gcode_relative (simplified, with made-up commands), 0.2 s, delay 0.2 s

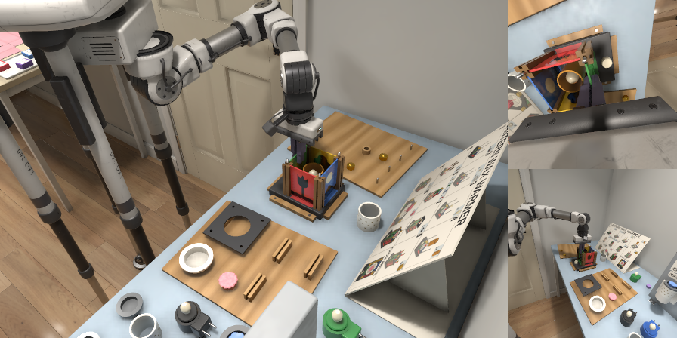R 609 -108 115, 0 1 -100, -85 52 0, 2. Base. Camera 647 -860 754, -15 73 -66, 99 13 -8

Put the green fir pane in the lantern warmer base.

G91 G1 X0.0 Y0.0 Z-0.3 A-0.1 B0.0 C0.3 S0.1
